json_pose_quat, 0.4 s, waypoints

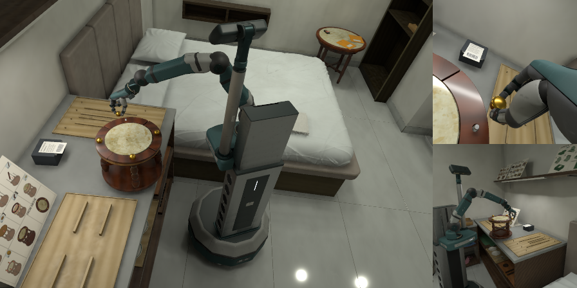R 270 620 1041, -17 13 -98, 59 81 1, 13, tips 16 27 124, 15 63 125, 6 45 63. Base. Camera -960 663 2048, 63 -31 -71, -34 -93 11
{"arm": {"position": [0.270, 0.620, 1.041], "rotation": [0.099, -0.310, -0.945, -0.036], "gripper": 0.013, "thumb": [0.016, 0.027, 0.124], "index": [0.015, 0.063, 0.125], "middle": [0.006, 0.045, 0.063]}, "base": [0.000, 0.000, 0.000]}

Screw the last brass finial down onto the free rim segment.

{"arm": {"position": [0.232, 0.592, 1.082], "rotation": [0.101, -0.293, -0.950, -0.030], "gripper": 0.000, "thumb": [0.017, 0.039, 0.121], "index": [0.017, 0.051, 0.122]}}
